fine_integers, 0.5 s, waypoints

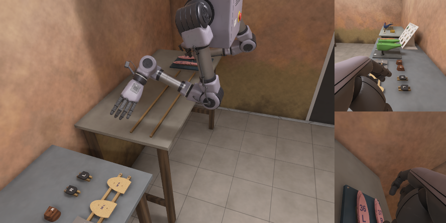R 328 -470 945, 17 -52 -84, 80 -43 42, 30, tips 15 16 108, 24 78 110, 5 44 74, -11 40 66, -27 38 60. L 328 399 1053, 58 21 -79, 27 -96 -5, 96, tips 15 12 123, 26 -105 124, 5 -106 125, -16 -106 122, -40 -102 103. Base. Camera -254 1084 1628, 37 -72 -58, -92 -39 -9
32811,-47004,94456,22631,12255,-1374,3002,1529,1555,10813,2371,7762,10993,500,4351,7414,-1129,3989,6571,-2705,3765,5958,32828,39931,105295,-28206,-3691,-9534,9600,1502,1200,12308,2592,-10545,12443,500,-10621,12529,-1612,-10637,12167,-3973,-10204,10317,0,0,0

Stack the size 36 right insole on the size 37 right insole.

32442,-44154,95477,20715,13660,-890,2994,1569,1533,10809,2421,7689,10990,500,4353,7424,-1135,3998,6539,-2731,3757,5902,32834,39930,105300,-28210,-3688,-9539,9600,1500,1195,12310,2592,-10540,12445,500,-10616,12531,-1612,-10637,12167,-3972,-10201,10319,3,-1,2
